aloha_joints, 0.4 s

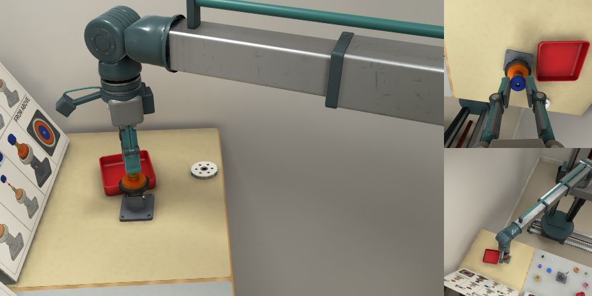R joints 24 91 211 211 0 -91 142, 855 -359 111, 0 0 -100, 24 -97 0, 25. Torso joints 649. Camera 733 430 634, -4 -84 -54, -100 5 -1
[0.418, 1.592, 0.211, 0.211, -0.003, -1.593, 2.483, 0.26, 0.649]

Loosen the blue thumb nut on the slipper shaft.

[0.418, 1.592, 0.211, 0.211, -0.002, -1.589, 1.399, 0.00, 0.649]
